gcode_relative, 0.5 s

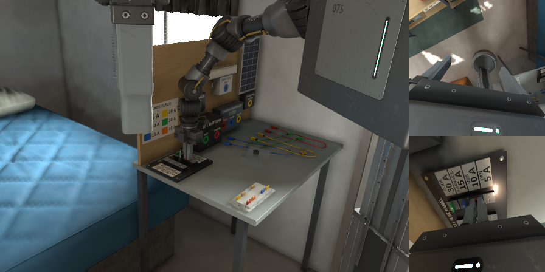R 298 -647 837, 0 0 -100, -60 80 0, 5. L 565 289 1371, 0 0 -100, 0 -100 0, 110. Base. Camera 581 582 1453, -25 -89 -38, -97 25 5

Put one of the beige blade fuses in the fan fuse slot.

T1 G91 G1 X-2.6 Y3.5 Z18.9 A0.0 B0.0 C0.0 S15.6
